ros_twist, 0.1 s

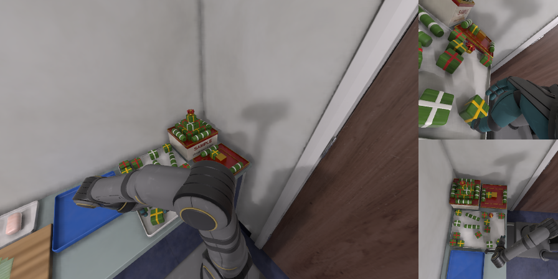R 321 92 58, 0 0 -100, -37 -93 0, 53, tips 13 7 104, 17 72 105, 3 72 106. Base. Camera 6 103 560, 62 -51 -59, -64 -77 0

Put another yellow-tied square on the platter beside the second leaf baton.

twist: {linear: {x: 0.002, y: 0.001, z: -0.055}, angular: {x: 0.00, y: 0.00, z: 0.00}}
gripper: {position: 0.053}
thumb: {thumb_x: 0.000, thumb_y: 0.000, thumb_z: 0.000}
index: {index_x: 0.000, index_y: 0.000, index_z: 0.000}
middle: {middle_x: 0.000, middle_y: 0.000, middle_z: 0.000}
cmd_vel: {linear: {x: 0.000, y: 0.000}, angular: {z: 0.00}}
